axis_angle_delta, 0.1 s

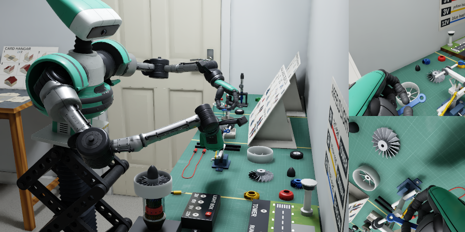R 563 -57 148, -5 100 -4, 5 -4 -100, 0, tips 17 36 107, 19 55 108, 6 46 62, -10 43 56, -22 42 51. L 559 147 163, 1 -49 -87, -96 23 -14, 0, tips 19 -35 107, 19 -54 107, 6 -45 62, -10 -43 56, -22 -42 51. Base. Camera 761 -1389 617, -25 92 -29, 97 25 -2

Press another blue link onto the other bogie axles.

right position: 0.0 1.3 0.0; rotation: 0.46 0.60 -0.66 5.3; thumb: 0.0 0.5 -0.3; index: 0.1 -0.5 -0.3; middle: 0.0 0.0 0.0; ring: 0.0 -0.1 0.1; little: 0.0 0.0 0.0
left position: 0.3 -0.3 -0.4; rotation: -0.98 0.20 0.00 1.1; thumb: 0.0 -0.4 -0.2; index: 0.1 0.3 -0.1; middle: 0.0 0.1 0.1; ring: 0.0 0.1 0.0; little: 0.0 0.0 0.0
base: 0.0 0.0 0.0
